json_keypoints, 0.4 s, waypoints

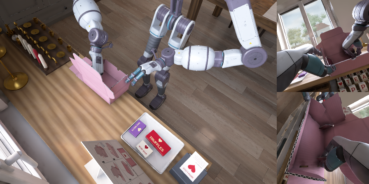R 596 -81 786, 44 -25 -86, 47 88 -2, 0, tips 19 45 153, 28 62 154, 6 64 152. L 451 134 825, 69 -20 -70, -72 -10 -69, 49, tips 62 -38 150, 31 -135 152, 6 -81 155. Camera 956 563 1720, -44 -34 -83, -68 73 6
{"right": {"points": [543.6, -50.9, 889.2, 591.4, -89.9, 785.7, 600.8, -72.2, 785.3], "thumb": [18.9, 44.9, 152.6], "index": [28.0, 62.3, 153.7], "middle": [5.8, 63.6, 152.3]}, "left": {"points": [367.8, 157.7, 908.2, 425.9, 130.9, 801.0, 475.5, 137.7, 848.3], "thumb": [61.6, -38.4, 150.0], "index": [31.2, -134.7, 151.7], "middle": [6.2, -80.6, 154.7]}}

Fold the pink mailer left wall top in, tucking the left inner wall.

{"right": {"points": [545.1, -50.1, 889.8, 591.4, -90.3, 786.2, 600.8, -72.6, 785.4], "thumb": [24.3, 67.9, 144.5], "index": [28.7, 48.5, 147.8], "middle": [6.0, 60.8, 150.8]}, "left": {"points": [369.2, 157.4, 907.3, 429.2, 130.9, 802.0, 474.7, 137.1, 845.3], "thumb": [62.6, -40.4, 149.0], "index": [30.3, -126.9, 154.5]}}
